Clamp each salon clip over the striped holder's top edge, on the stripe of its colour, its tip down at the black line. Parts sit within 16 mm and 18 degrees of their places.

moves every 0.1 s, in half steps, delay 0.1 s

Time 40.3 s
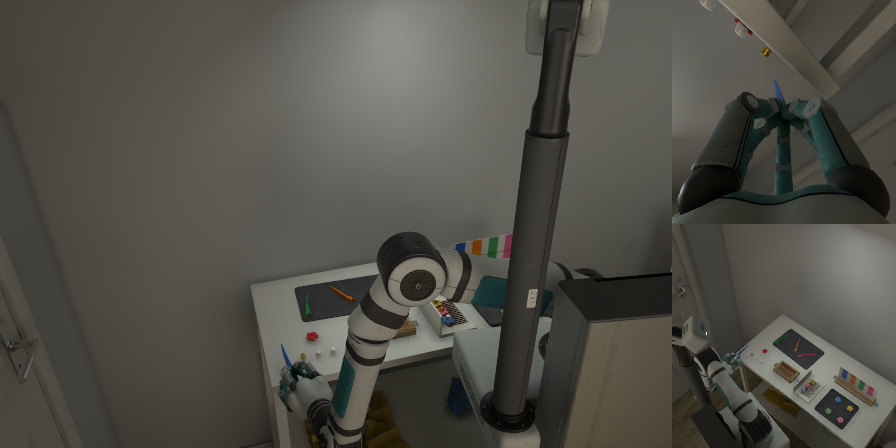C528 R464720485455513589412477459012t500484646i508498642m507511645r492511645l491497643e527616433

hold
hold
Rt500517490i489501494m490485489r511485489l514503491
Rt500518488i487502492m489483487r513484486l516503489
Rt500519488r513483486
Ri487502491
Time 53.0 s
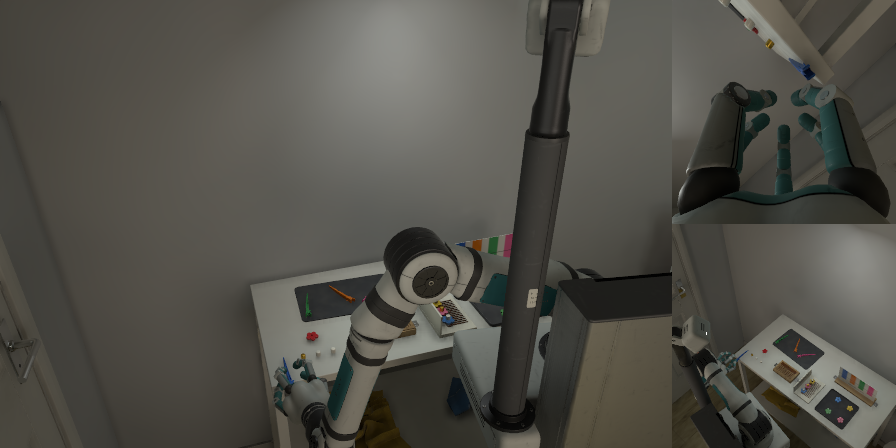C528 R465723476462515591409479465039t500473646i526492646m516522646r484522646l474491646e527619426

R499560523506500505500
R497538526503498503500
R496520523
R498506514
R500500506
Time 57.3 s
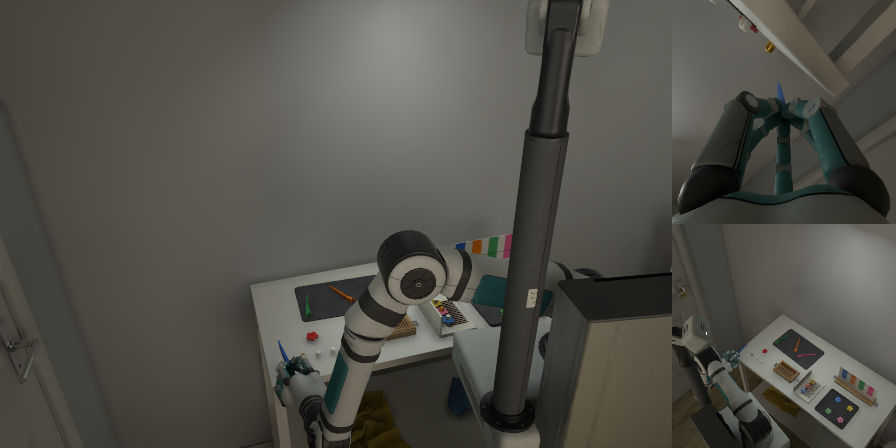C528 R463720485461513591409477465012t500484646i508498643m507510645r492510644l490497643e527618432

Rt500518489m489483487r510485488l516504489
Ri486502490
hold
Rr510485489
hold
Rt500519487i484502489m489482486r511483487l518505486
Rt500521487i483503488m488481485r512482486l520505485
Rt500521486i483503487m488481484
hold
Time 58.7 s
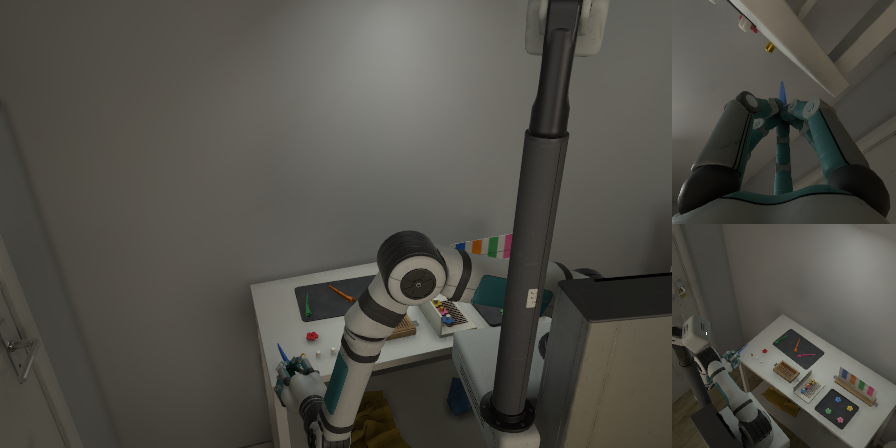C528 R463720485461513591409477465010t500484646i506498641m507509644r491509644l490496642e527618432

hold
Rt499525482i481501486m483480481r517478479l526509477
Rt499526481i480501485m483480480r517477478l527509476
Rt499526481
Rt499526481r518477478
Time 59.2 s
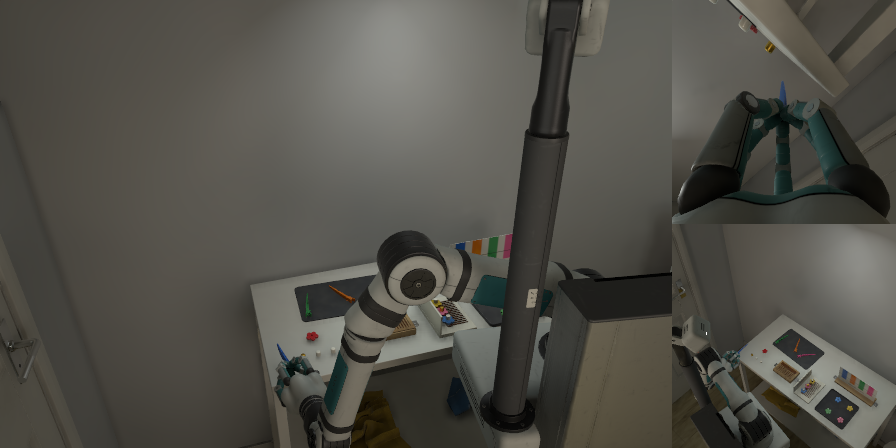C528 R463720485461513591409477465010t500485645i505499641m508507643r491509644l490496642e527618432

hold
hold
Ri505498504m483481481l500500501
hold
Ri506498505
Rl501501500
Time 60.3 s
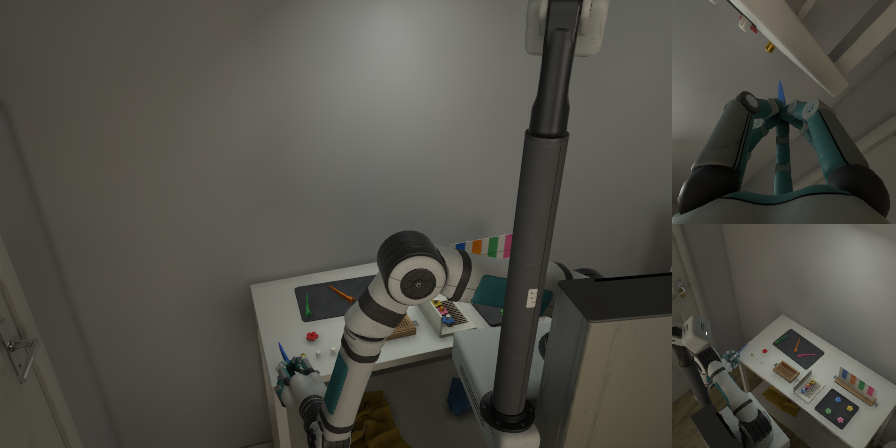C528 R463720485461513591409477465010t500485645i505499642m508507644r491509644l490495643e527618432

Ri504499503l502503498
Ri507498505l503503498
Ri505499504l504504498
Ri506498505l498502499
Ri509496506l494500500
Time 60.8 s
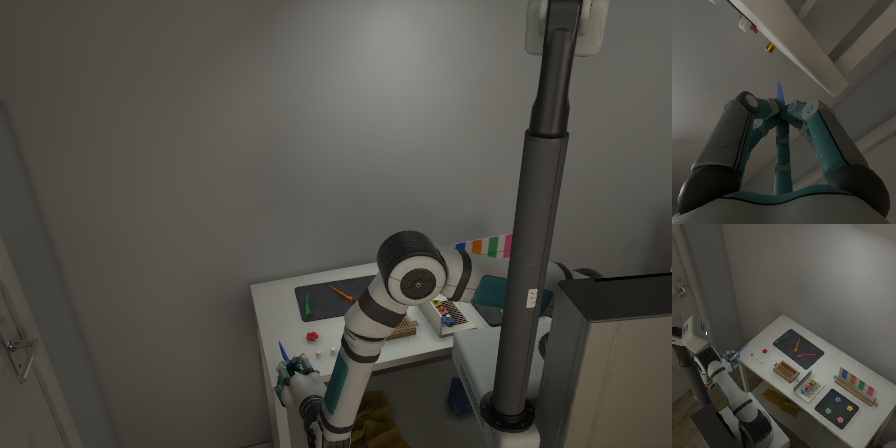C528 R463720485461513591409477465010t500485645i505499642m508507644r491509644l489496643e527618432

Rl493500500
Ri508497505l493500500
Rl496499500
Ri507498505l501499500
hold
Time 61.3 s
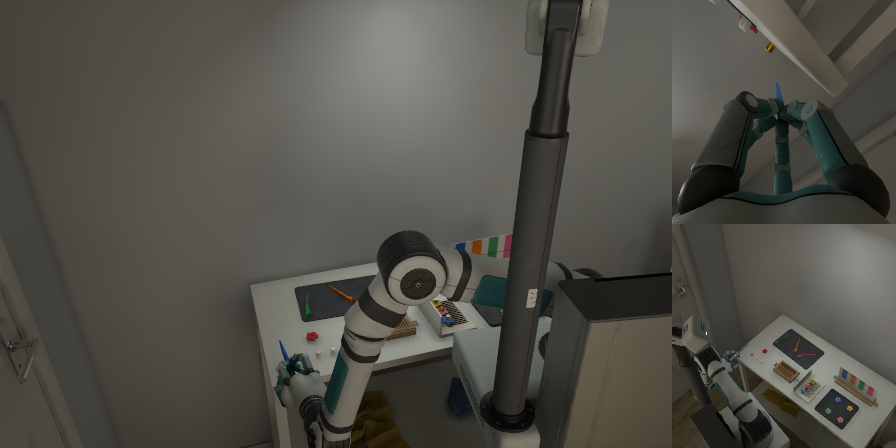C528 R463720485461513591409477465009t500485645i505499642m507507644r490509644l482495642e527618432

Ri508497505l504500500
Ri507498504
hold
Ri508497505
Ri509497506
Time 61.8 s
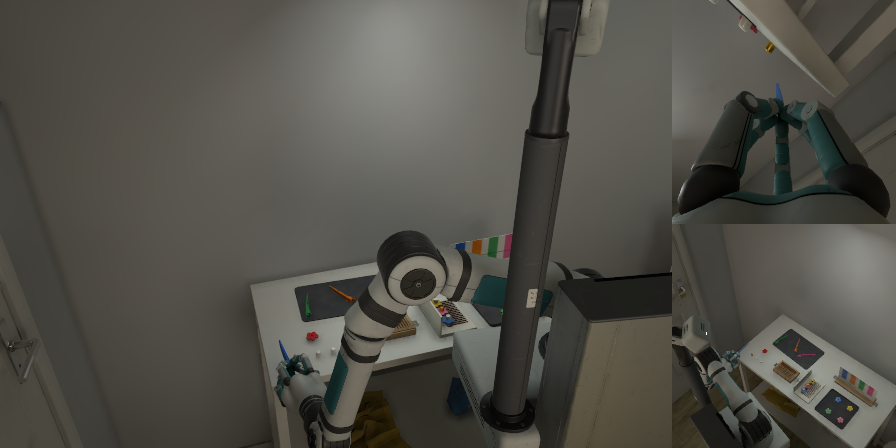C528 R463720485461513591409477465010t500485645i505499642m507507644r490508644l485494642e527618432

Ri508497505
Ri507498504
Ri507497504
hold
hold
hold
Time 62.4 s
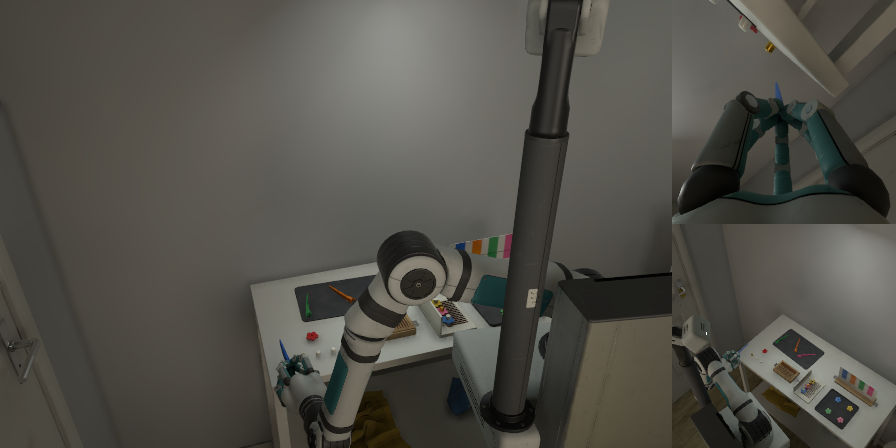C528 R463720485461513591409477465009t500485645i505499642m507507644r490508644l486495642e527618432

hold
hold
Ri506498504
Ri508497505
hold
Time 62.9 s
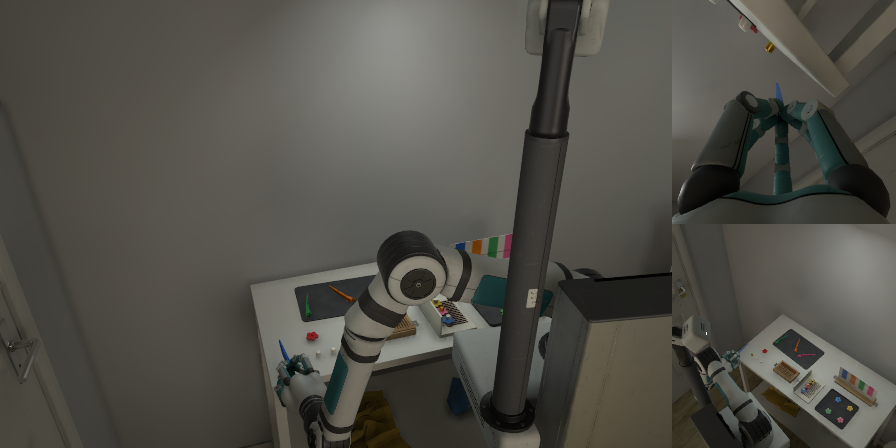C528 R463720485461513591409477465009t500485645i505499642m506507644r490508644l486495642e527618432

Ri507498505
Ri507498504
Ri509496506
Ri510496504
hold
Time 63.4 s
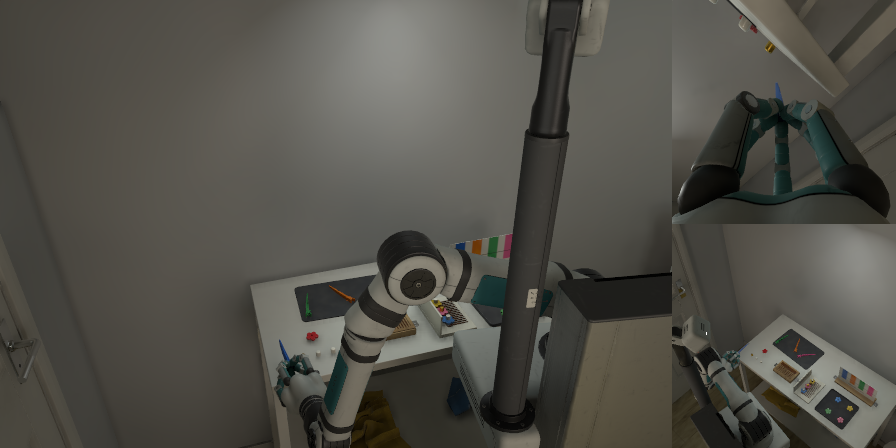C528 R463720485461513591409477465010t500484645i505498643m506508644r490508644l486495642e527618432

hold
hold
Rm485486485r521478477
Rm490494492r520475475
Rm490496493
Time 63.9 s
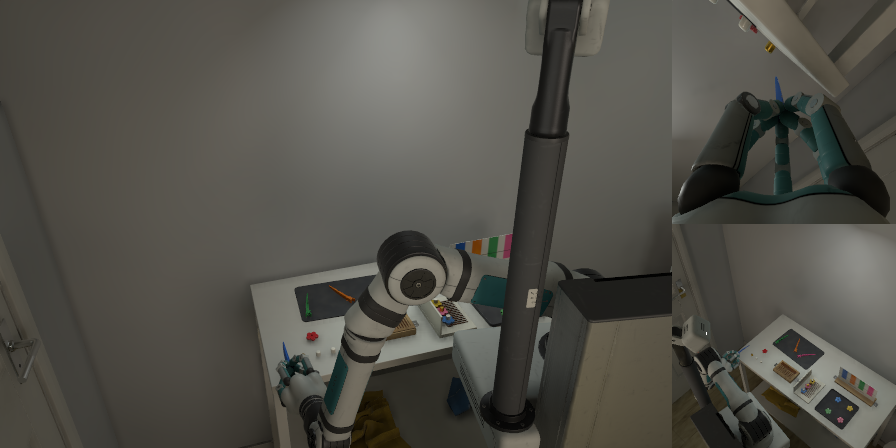C528 R463720485461513591409477465005t500487644i515494647m503500639r489510645l486495642e527618432

hold
hold
hold
R502484491504498493500
R505474481509496484500
R505498475516496469500
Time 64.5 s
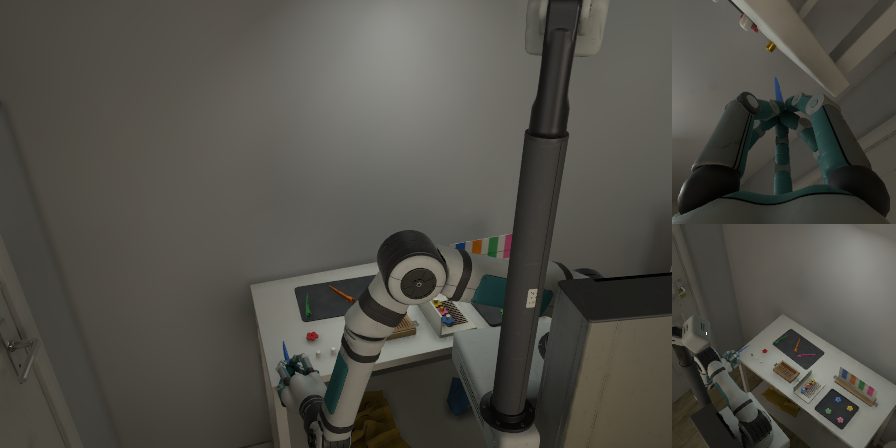C528 R463718483461513591409482463005t500487644i515494647m503500639r489510645l486495642e528616431

R504532477521496453500
R500560494519498456500
R496570515516502469500
R497554516509502484500
R500530506
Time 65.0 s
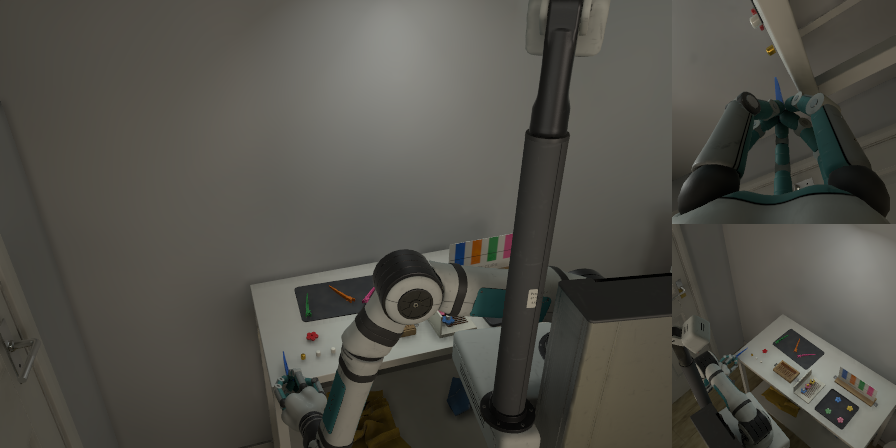C528 R463731482464511593409519462005t500487644i515494647m503500639r489510645l486495642e523630429

R503510500
hold
hold
Rt500519487m493496495r516480482
Rt500507496m497499498r506493495
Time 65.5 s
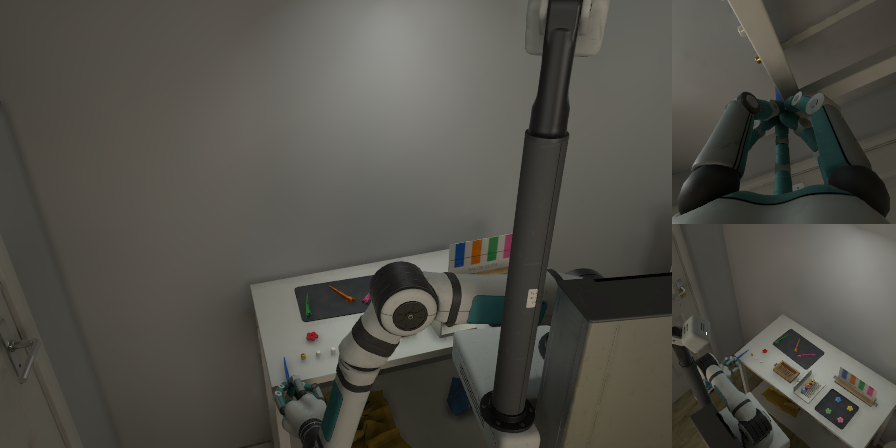C528 R463733482464511592410520462005t500487644i515494647m503500639r489510645l486495642e523631429

Rt500499500m500501500r500499500
Ri501500500r500500499l499500500
Ri502499500m501501500r500500499l498499500
Rt500500499r500500499
Rt500498499i504499500m502503500r499502499l496499500
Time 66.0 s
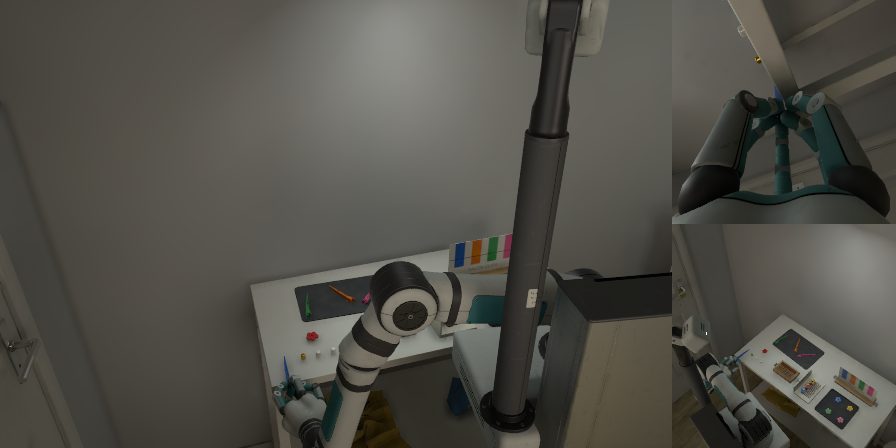C528 R463733482464511592410520462009t500484645i517494647m504501639r487512645l484494642e523631429

Rt500492500i508498500m508512504r496507500l491498502
Rt500488502i509497500m513521507r495511501l489497503
Rt500491502i507498500r497508501l490497503
Rm506511504
Rm502504502r500501501l498499502
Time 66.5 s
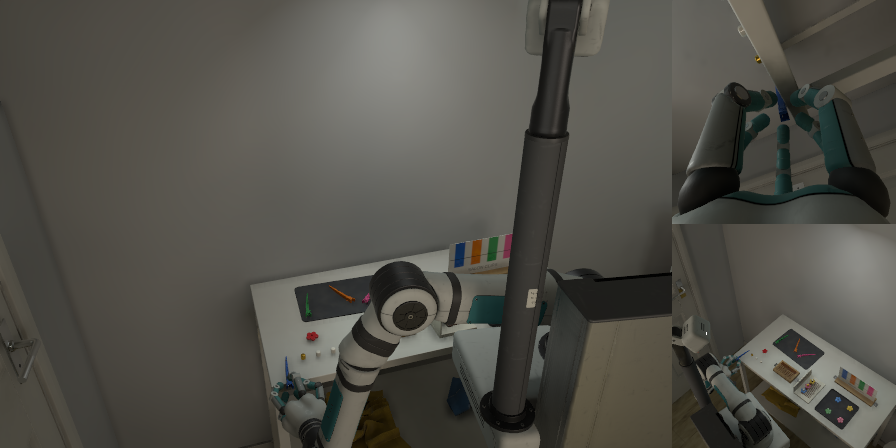C528 R463733482464511592410520462037t500473646i526491647m516521645r483522646l473491645e523631429

Rl500500501
Rm500501501l501501501
Rl502501500
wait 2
R507484482494500498500
R511464465490500497500
R509428471
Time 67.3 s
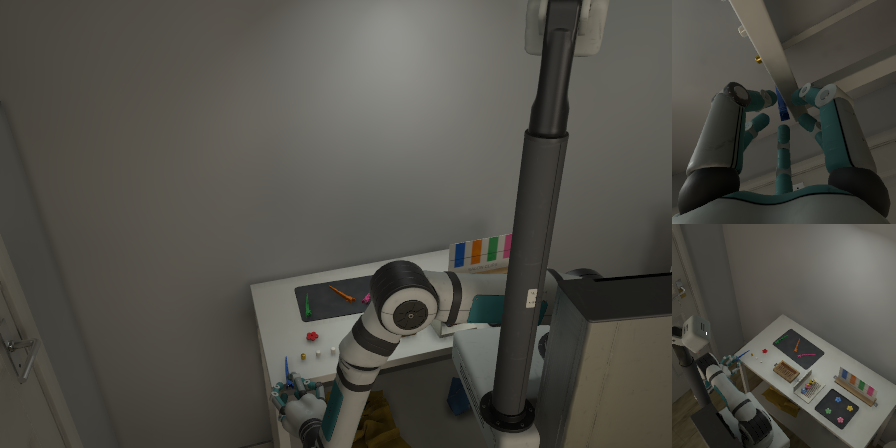C528 R463731479464514592410520461039t500473646i526491647m516522647r483522647l474491646e525626427

R506400487
R504404495
R501430498
R502462501
hold
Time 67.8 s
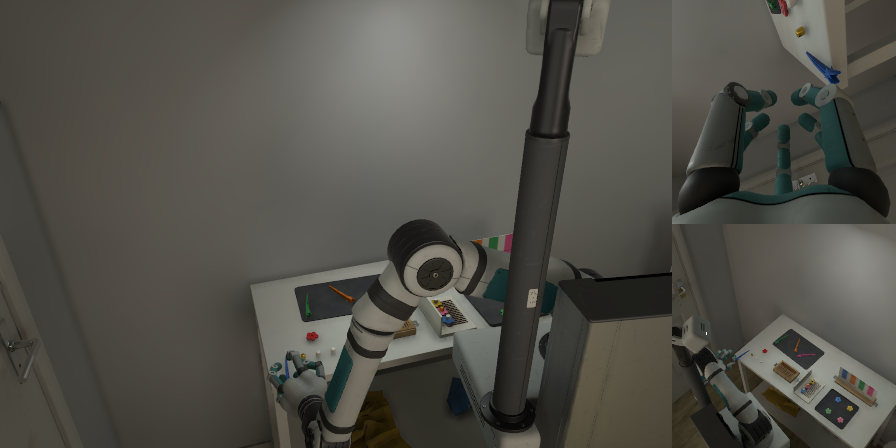C528 R464710476464516592410519461039t500473646i526491647m516522647r483522647l474491646e532608427

hold
hold
R502498501499500502500
hold
R499498502
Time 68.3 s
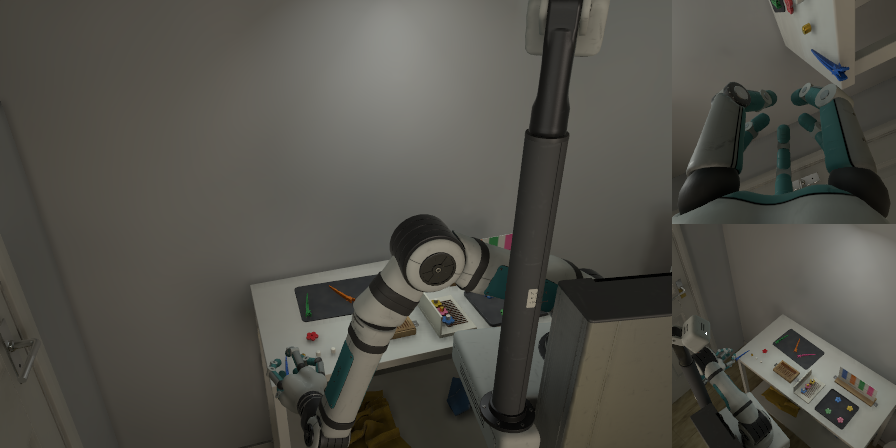C528 R464709476464516592410519461039t500473646i526491647m516522647r483522647l474491646e532608427

R497500503 B499499500
R496500505 B498497500
R495498506 B497495500
R491496508 B496494500
R488498508 B495494500
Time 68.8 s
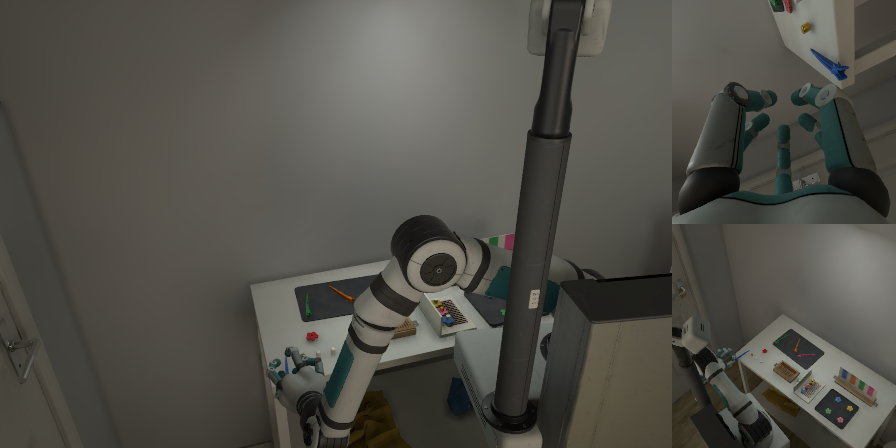C528 R464710476464516592410519461039t500473646i526491647m516522647r483522647l474491646e533609427

R485498508 B494493500
R484498510 B494492500
R484498513 B493491499
R480500515 B493490499
R478500513 B492489500
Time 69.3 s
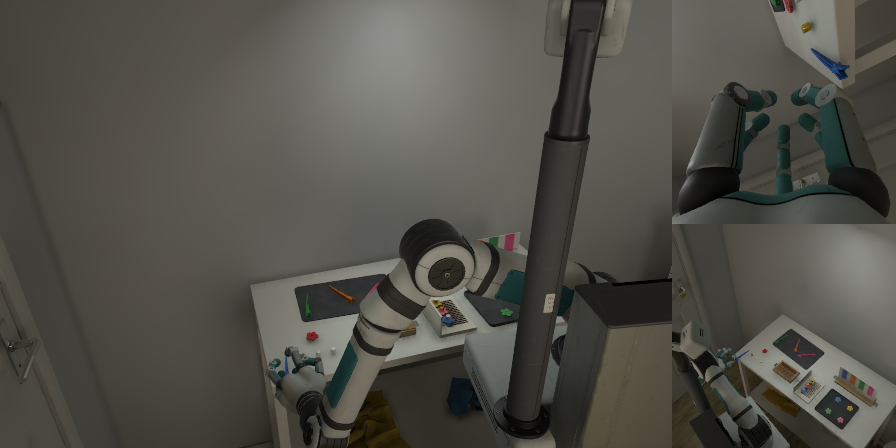C528 R464709476464516592410519461039t500473646i526491647m516522647r483522647l474491646e537611426

R477498515 B492488500
R477498515 B491488500
R476498516 B491487500
R476498516 B491487500
R475498518 B491487499
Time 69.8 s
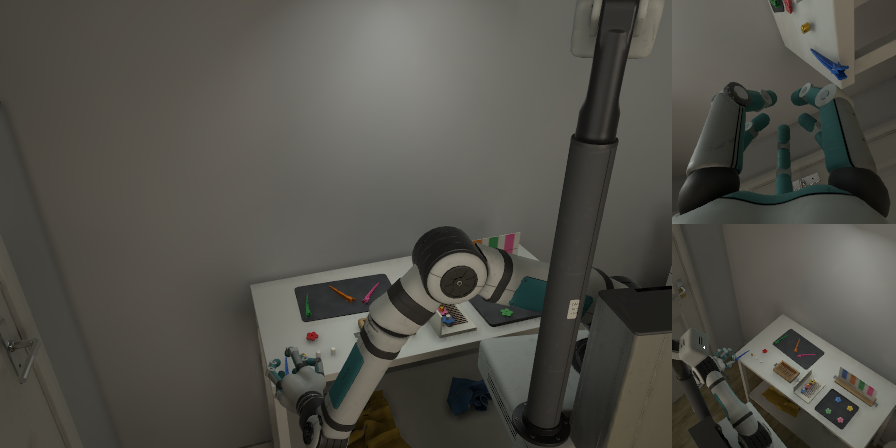C528 R464710476464516592410519461039t500473646i526491647m516522647r483522647l474491646e542614424

R475498518 B490487499
R475498518 B490487500
R476498516 B491487500
R474498515500500500500 B491487500
R476498516 B491487500
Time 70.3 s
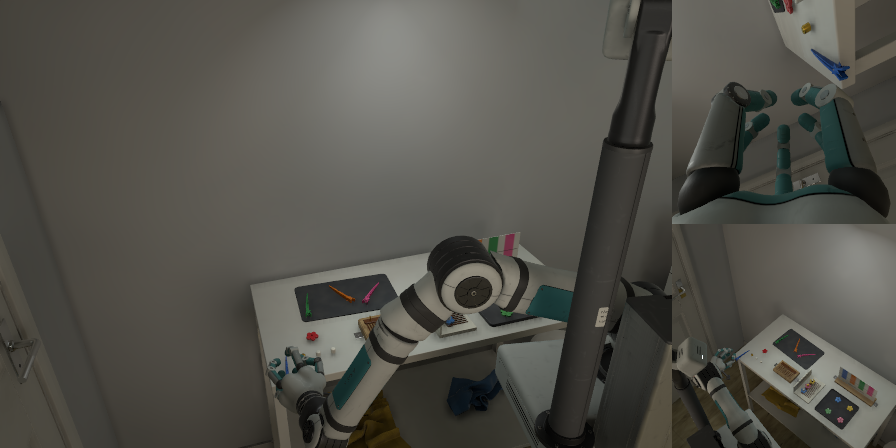C528 R464710476464516592410519462039t500473646i526491647m516522647r483522647l474491646e548618422

R477498515 B491487499
R477498515 B491488499
R479498516 B492489500
R481498513 B493490500
R483498511 B494491500
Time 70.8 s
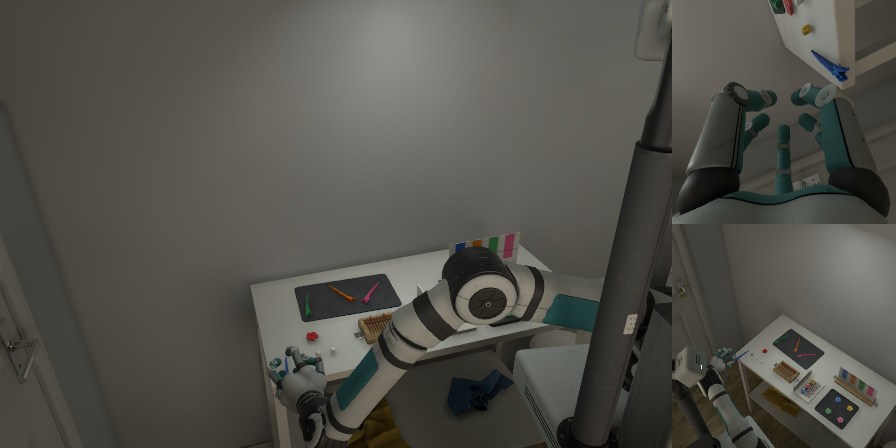C528 R464710476465516592410519462039t500473646i526491647m516522647r483522647l474491646e553622421

R485498511 B494492500
R487500510 B494492500
R488498508 B495493500
R492496506 B496495500
R494498508 B497496500
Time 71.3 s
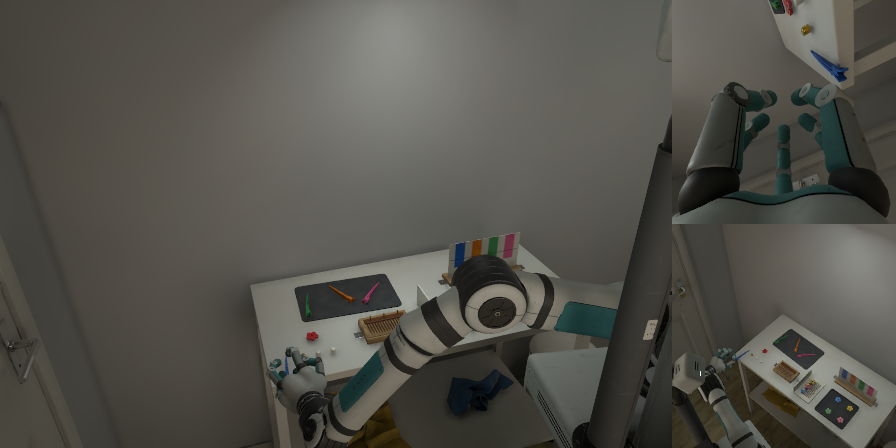C528 R464709476464516592410519462039t500473646i526491647m516522647r483522647l474491646e557624420

R495500506 B498497499
hold
B499499500
hold
hold
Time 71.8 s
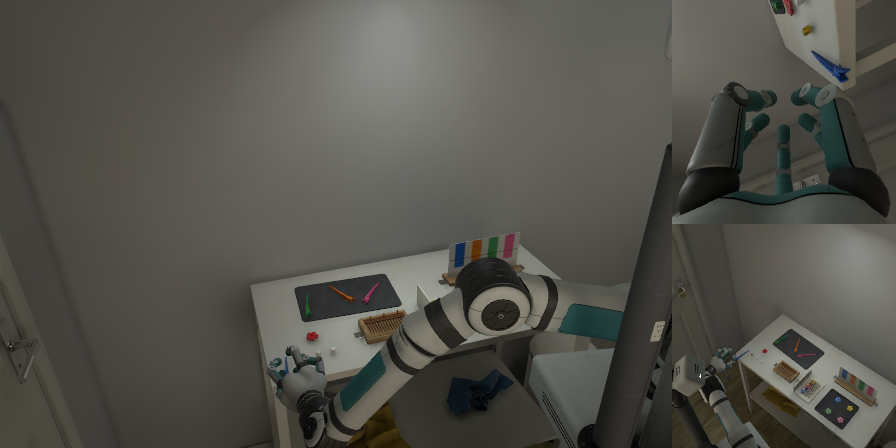C528 R464710476464516592410519462039t500473646i526491647m516522647r483522647l474491646e557625419

hold
hold
R500500500500504513500
R498500499499510526500
R495502496501514540500
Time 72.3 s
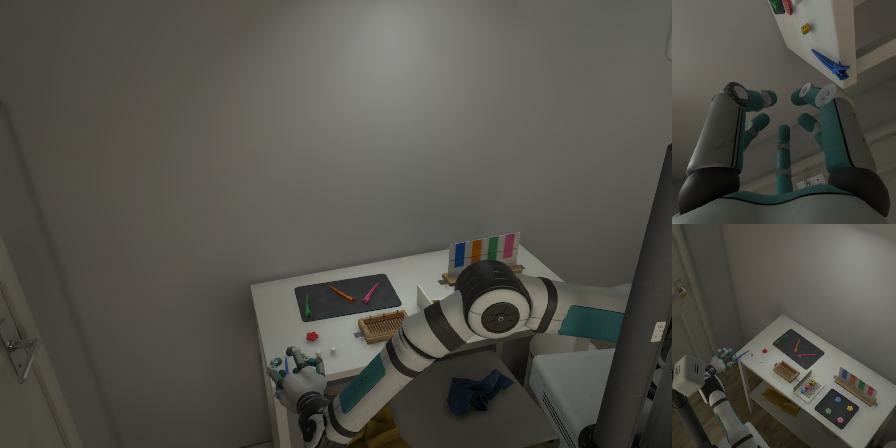C528 R464710476466513593407510465039t500473646i526491647m516522647r483522647l474491646e557628419

R495502496501518548500
R497504497502514544500
R498502499501510533500
R500498500501506517500
hold
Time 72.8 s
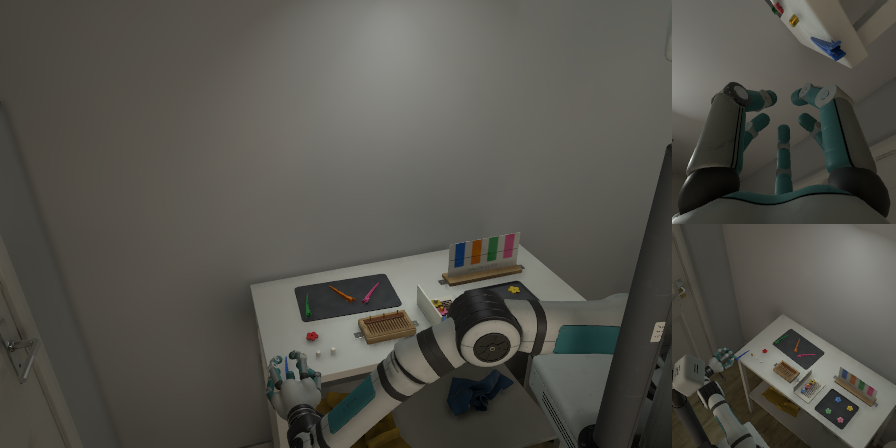C528 R463710476475502597405479476039t500473646i526491647m516522647r483522647l474491646e555640417

R503498500
hold
R501502498
R500520500
R502542501
R503566503
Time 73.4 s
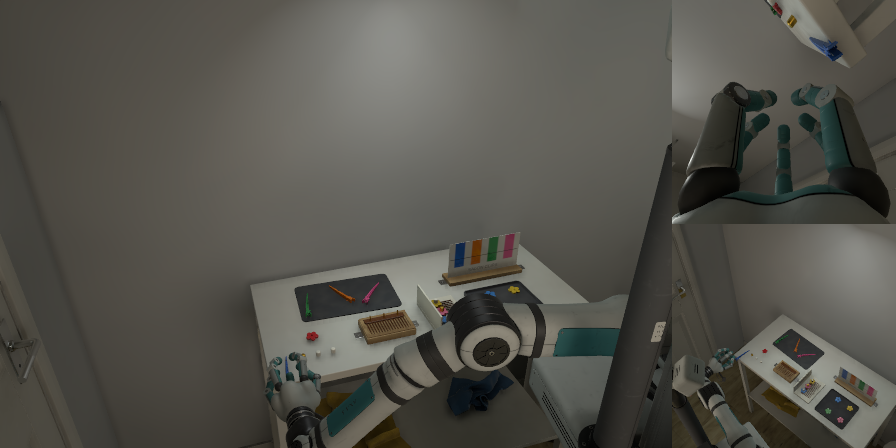C528 R463714476475502597405479476039t500473646i526491647m516522647r483522647l474491646e554645417

R502576504500498500500
R503570513
R500552521
R498532527
R498516524
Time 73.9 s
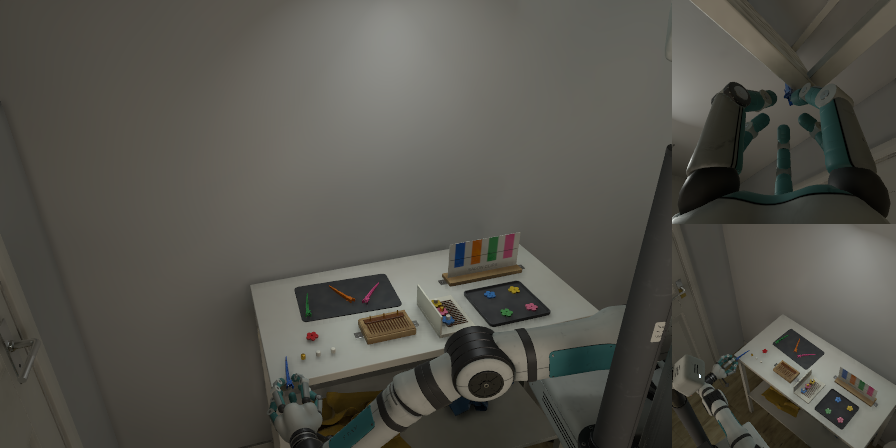C528 R463731479475502597405479476039t500473646i526491647m516522647r483522647l474491646e555662420

R500504513
R502500504
hold
hold
Rt500501500i498501500m499498500r502499500l501500500
Rt500504500i495502500m497496500r504496500l505501500
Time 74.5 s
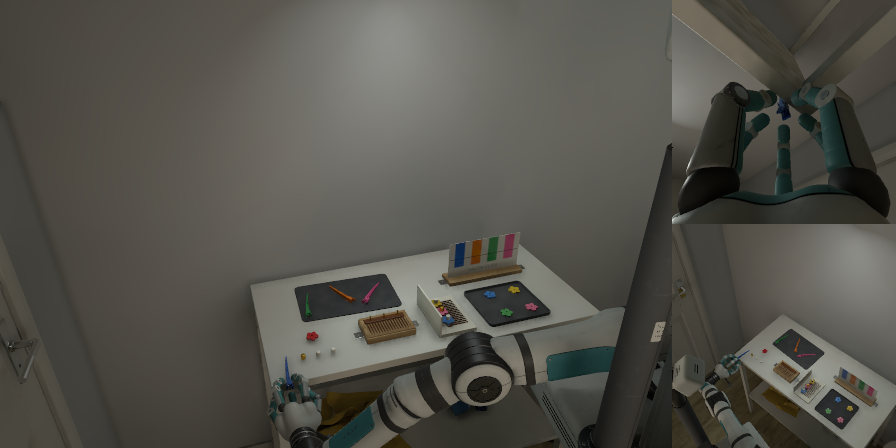C528 R462733482474502597405479475038t500473646i526491647m516522647r484522647l474491646e555664421

Rt500508500i492503500m495493500r505493500l508503500
Rt500510500i495502500m497496500r503495500l510503500
Rt500504501i495502500m497495500r503495500l505502500
Rt500502500r502498499
Rt500503498i493502497m496494497r504494497l505502497
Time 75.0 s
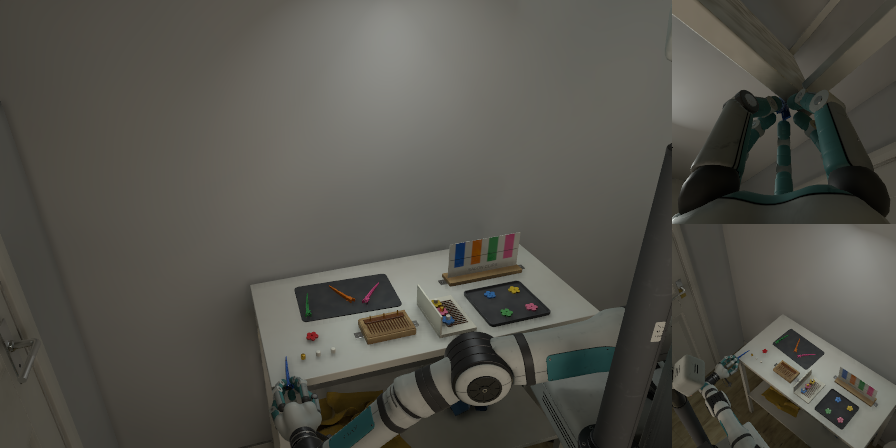C528 R462733482474502597405479475022t500482647i518494647m511515647r489515647l483494647e555664421

Rt500502500i498500500m499499500r501498500l502501500
Rt500501499i498500499m498498499r501499499l502501499
Rt500504499i496501498m496496498r503496498l504501498
Rt500506496i491503495m494492494r506492494l508503495
Rt500506497m495493495r505493495
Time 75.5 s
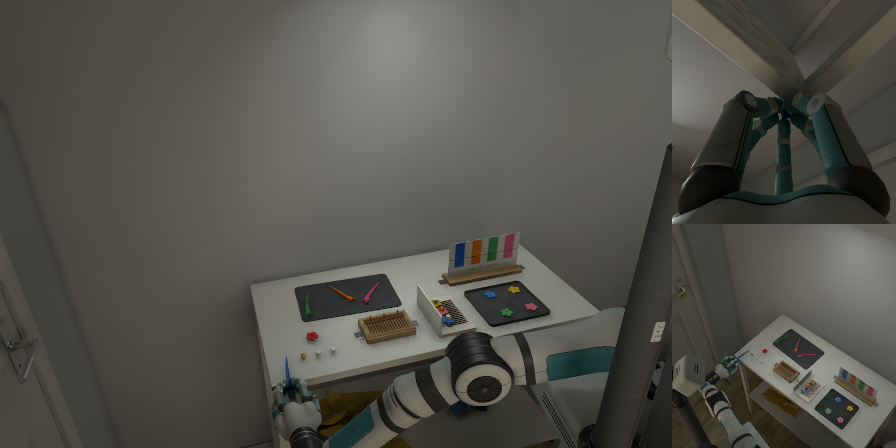C528 R462733482474502597405479475014t500484646i512496644m509512645r491512645l488496644e555664421

Rt500507497m495493496r505494496l506502497
Ri498500499m496495497l503501499
Rt500508496l503500499
Ri498500499m495494496
Rr505494496
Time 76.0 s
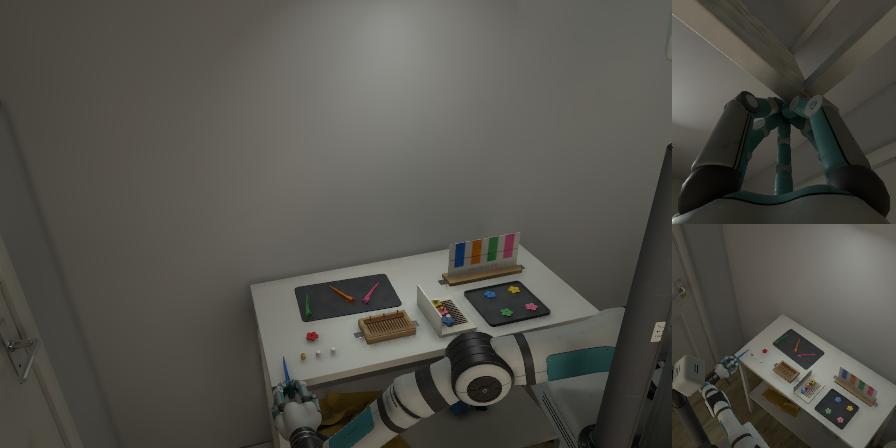C528 R462733482474502597405479475013t500484646i509497643m508511645r492511645l491497643e555664421

Ri497500499l503500498
Rt500509495l504500498
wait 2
R502474501t500512493i492501496m492489493r508489493l509502495
R502450504t500514492i491502494m491488491r508488491l510502493
R501438514
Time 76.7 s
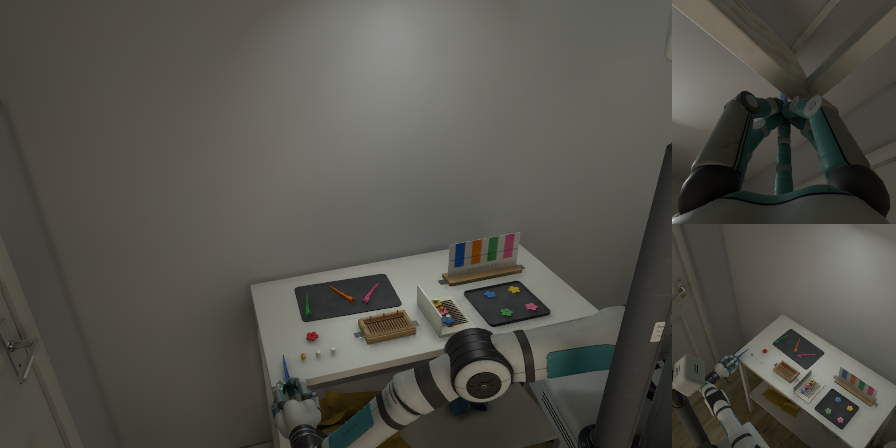C528 R462728482474502597405479475012t500484646i509497643m508511645r492511644l491497643e554658421

R499444523l511502493
R499464517i490502494m491489492r508488492
hold
Rt500514491
hold
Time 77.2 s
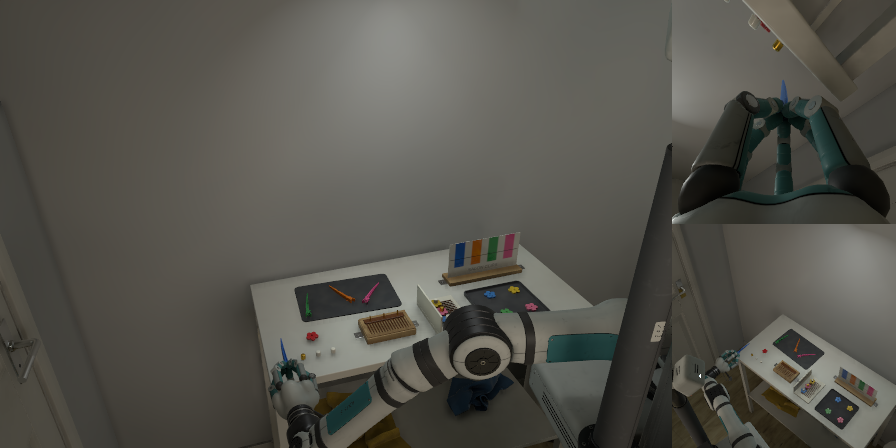C528 R461720485474502597405479475012t500484646i509497643m508511645r492511644l491497643e554651423

hold
hold
Rt500517489i486502491m489485489r510485488l515503489
Rt500518489r511484488l516504489
Ri485502490m489485488l516504488
hold
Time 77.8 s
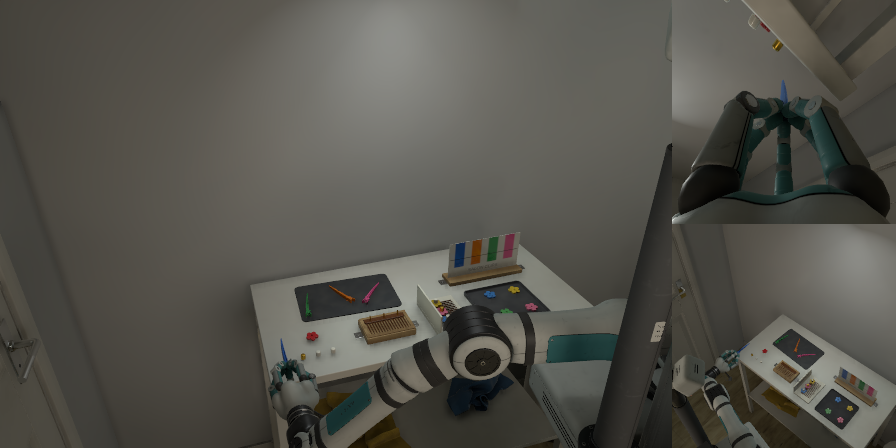C528 R461720485474502597405479475012t500484646i509497643m508510645r492510644l491497642e554651423

Rr510484488
hold
Rt500520487i483503488m488484487r511483486l518504486
Rt500521486i482503487m488482486r512482485l520505485
Rr512481485
Ri481503487
hold
hold
Rt500524484i479504484m486480484r513479483l523505482
Rt500524483i478504483m486480483r514479482l524505481
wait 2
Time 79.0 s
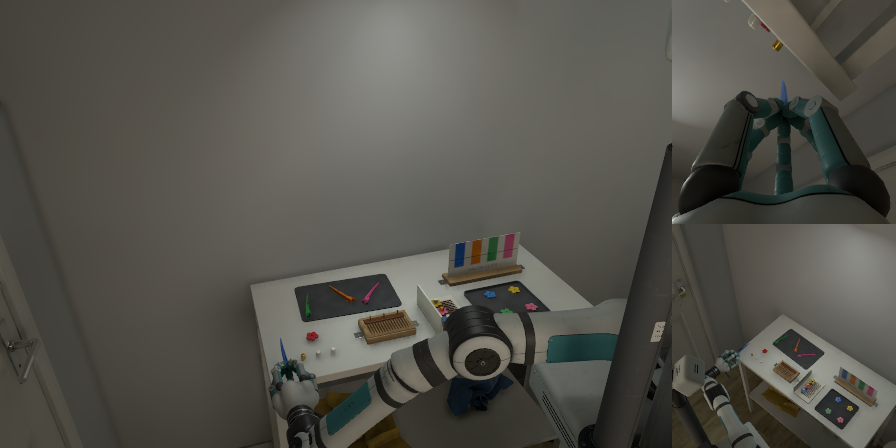C528 R461720485474502597405479475011t500484645i509497643m507510644r493510644l491497642e554651423

Rt500526481i475505480m484478480r515477480l526506478
Rt500527480m484477479r515476479l527506477
Ri474505479l527506476
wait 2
Ri499500500m485477480l497499503
Ri499500500l495498504
Ri500501500l494498504
Ri500501500l494499504
Rl499500500
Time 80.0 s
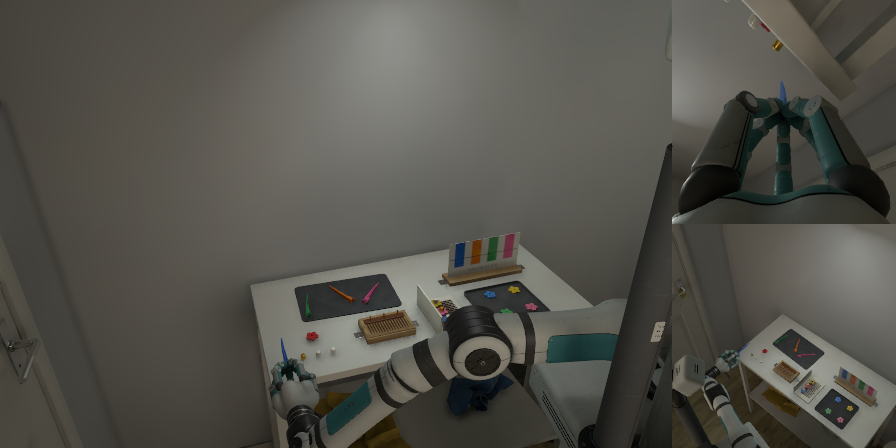C528 R461720485474502597405479475010t500484646i509496643m507509644r492509644l487495646e554651423

Rl503501498
hold
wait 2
Ri506498500
Rl502501499
Ri507498500
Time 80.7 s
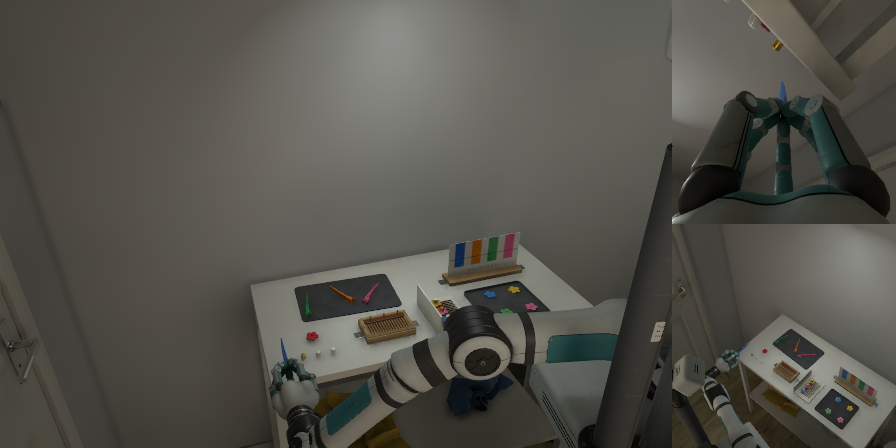C528 R461720485474502597405479475010t500484646i512495643m507509644r493509644l488496645e554651423

Ri503499500
Ri499500500
hold
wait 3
R512480510491506498500
R523462522480512496500
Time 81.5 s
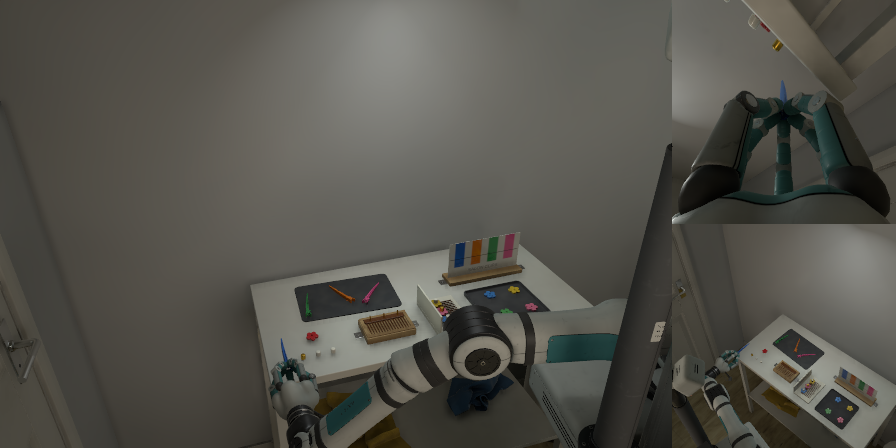C528 R462719486476505597405479477010t500484646i513495643m507509644r493509644l489496645e554648423

R534438537467520496500
R547422550457526498500
R555412559451528503500
R560414566447530507500
R568426575448530512500
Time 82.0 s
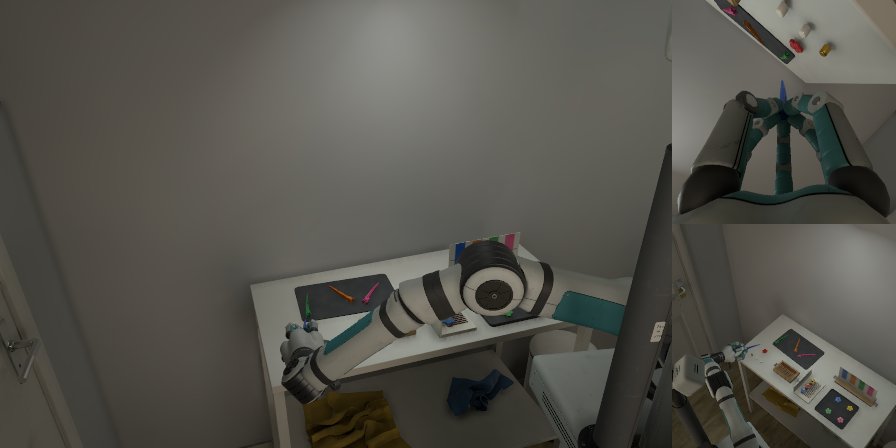C528 R475700500497543590404475509010t500484646i513495643m507509644r493509644l489496645e561616431

R574440580453528513500
R580460585457528514500
R582476589464528514500
R583492591470526514500
R583500588473526514500
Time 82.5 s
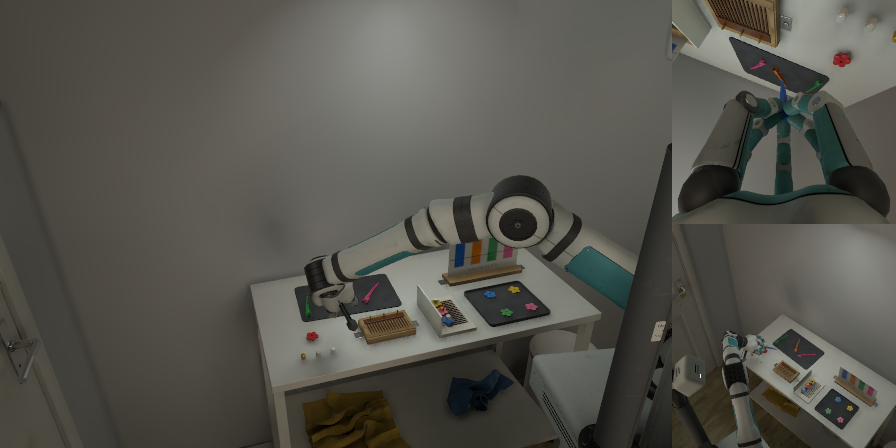C528 R497692523509574567414472543010t500484646i513495643m507509644r493509644l489496645e575599447

R584504586474526515500
R584504586477526518500
R586502588480526520500
R586504588482526519500
R586504588483528520500
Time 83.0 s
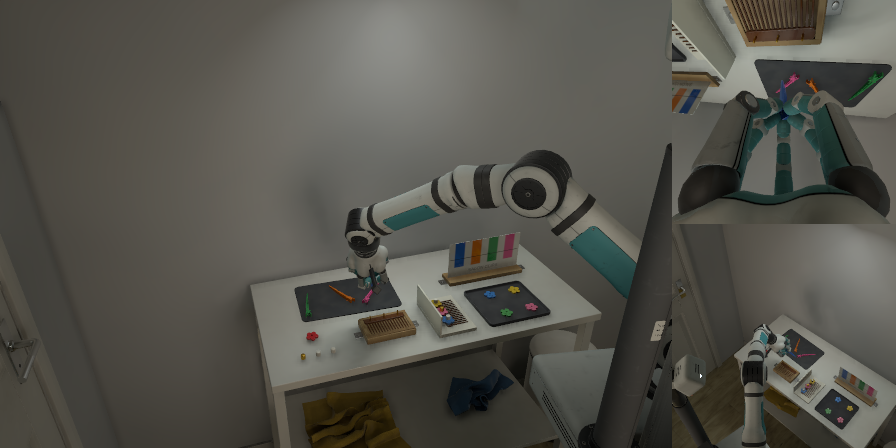C528 R520695547510588547433471568010t500484646i513495643m507509644r493509644l489496645e587595462

R584504586486528522500
R585504585489526525500
R585504585491526526500
R587504586492526525500
R584506586494526526500
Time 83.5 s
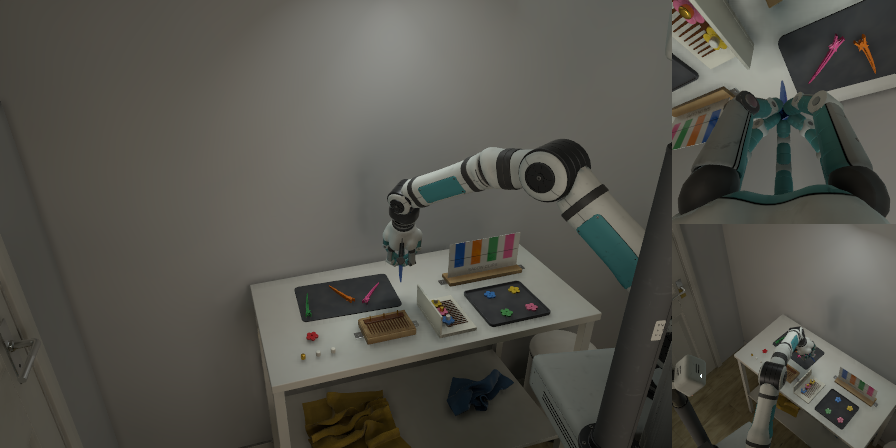C528 R542697572499594535460467586010t500484646i513495643m507509644r493509644l489496645e600595476

R575516573495524525500
R562526560496520520500
R536532535497512513500
R514534509496506507500
R501520498
